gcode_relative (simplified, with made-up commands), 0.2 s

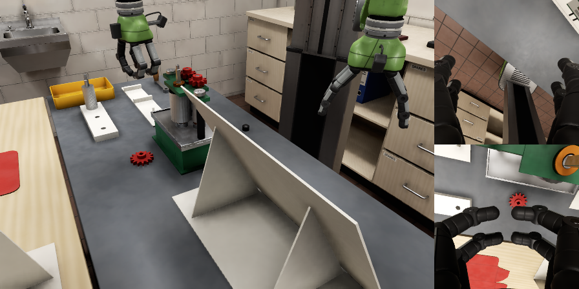R 620 -162 1065, -2 0 -100, 13 99 0, 13, tips 18 -15 131, 18 13 129, -18 13 129, -18 -13 129. L 456 335 1060, 0 0 -100, 32 -95 0, 126, tips 18 74 147, 18 -74 147, -18 -74 147, -18 74 147. Base. Camera 1089 503 1345, -64 -56 -52, -65 76 -1

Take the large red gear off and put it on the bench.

T1 G91 G1 X32.3 Y16.0 Z-30.2 A0.2 B0.0 C12.5 S38.2
T1 M100 (thumb) 0.0 -1.6 -0.4
T2 G91 G1 X0.5 Y0.4 Z-0.3
